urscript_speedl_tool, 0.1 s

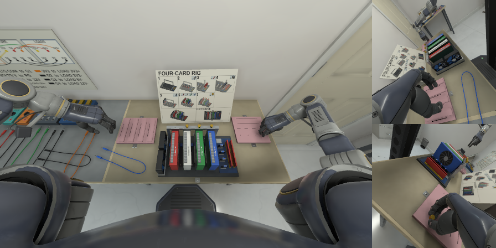R 445 616 329, 0 100 0, -98 0 -17, 6, tips 15 37 124, 24 58 125, 6 58 125, -10 41 65, -21 40 58. L -333 437 248, 0 100 0, -98 0 -18, 39, tips 15 -20 124, 23 -73 125, 7 -74 125, -10 -40 66, -21 -39 59. Base. Head 0 57. Camera 645, 0 84 54, 100 0 0

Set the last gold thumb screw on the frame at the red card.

speedl(in_tool([-0.002, 0.008, -0.048, 0.00, 0.00, 0.00]), a=5) # right
rq_move(255) # right
set_thumb([0.000, 0.000, 0.000]) # right
set_index([0.000, 0.000, 0.000]) # right
set_middle([0.000, 0.000, 0.000]) # right
set_ring([0.000, 0.000, -0.016]) # right
set_little([0.000, 0.000, 0.000]) # right
speedl(in_tool([0.000, 0.000, 0.000, 0.00, 0.00, 0.00]), a=5) # left
rq_move(152) # left
set_thumb([0.000, 0.000, 0.000]) # left
set_index([0.000, 0.000, 0.000]) # left
set_middle([0.000, 0.000, 0.000]) # left
set_ring([0.000, 0.000, 0.000]) # left
set_little([0.000, 0.000, 0.000]) # left
set_base([0.000, 0.000, 0.00])
set_head([0.00, 0.00])
